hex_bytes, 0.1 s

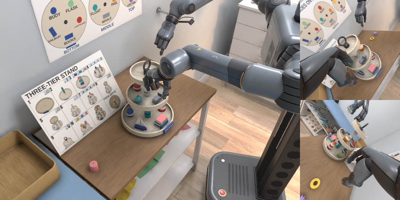R 61 747 1187, -26 97 -1, -42 -12 -90, 33, tips 17 11 124, 26 76 125, 6 44 74, -13 40 66. L 37 679 790, 0 100 0, 50 0 -87, 47, tips 17 -15 123, 26 -78 125, 6 -79 125, -15 -79 121. Base. Camera 970, 0 68 74, 100 0 0

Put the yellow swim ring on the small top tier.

85D7C991E7BD7BD731A9880080080080080080080080D8078008008007F38759227FD7F47D8824800800800800800800800800800800800800800800800
